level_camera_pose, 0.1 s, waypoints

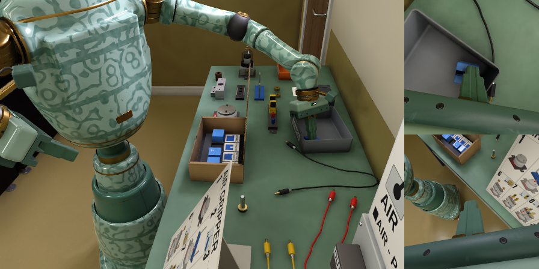R -249 309 401, 41 79 46, 74 0 -67, 0. L 306 594 789, 12 94 -33, -94 0 -35, 0. Base. Camera 642, -4 58 81, 100 7 0
R438577350541579546574500433000 L576649447512594467406500465000 B500500500

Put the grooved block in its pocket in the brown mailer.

R438577350542579546574500433000 L580649449512594467406500466000
